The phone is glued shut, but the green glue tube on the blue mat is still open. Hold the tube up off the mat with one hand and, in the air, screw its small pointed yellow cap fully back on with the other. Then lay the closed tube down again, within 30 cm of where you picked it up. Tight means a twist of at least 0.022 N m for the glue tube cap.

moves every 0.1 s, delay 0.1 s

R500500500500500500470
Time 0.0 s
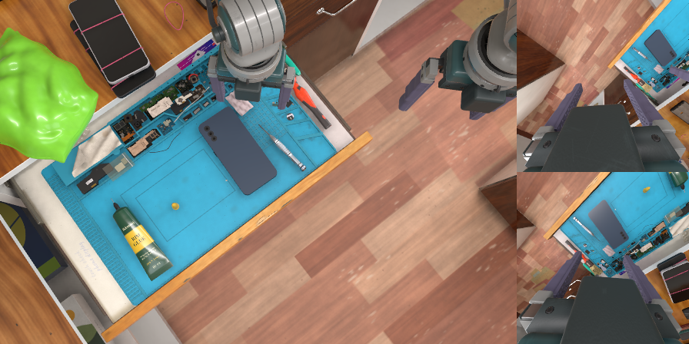C578 R499674314500600500401500513080e480616367 L559650303500600500401500513080e614595295

R497498498500499500500 L502501497
R493496495500497501500 L506503493
R485491489501494503500 L512507484
R476485482502491504500 L518509475500500501470
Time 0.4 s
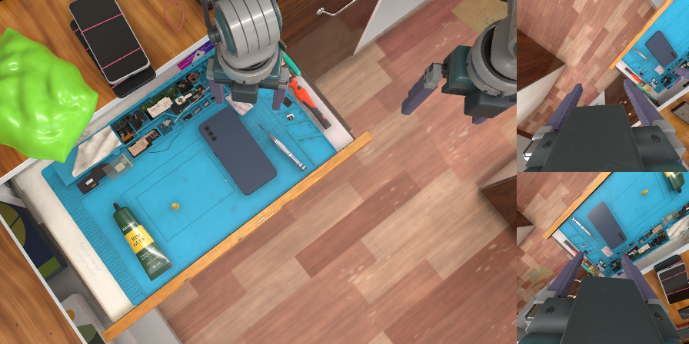C578 R497673313499600500401499511069e480615366 L561651301500600500401500514080e615595295

R469480476502488505500 L517505473500500505500
R466478474502486505500 L511496477500499509500
R466478474502486505500 L502486485500499514500
R464478474502486506500 L496479491500499516500
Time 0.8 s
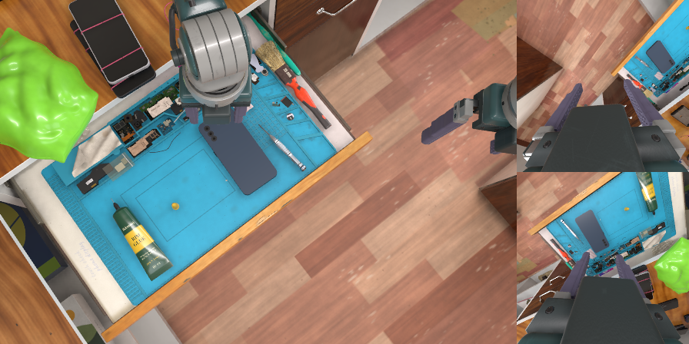C578 R485665304492600502400493493050e476611357 L567652291491600500401491513077e626595295

R464478474502486506500 L493476494500499518500
R464477473502486506500 L492475494500499519500
R465477473502486506500 L492474494500499519500
R465478473501486506500 L492473494500500518500
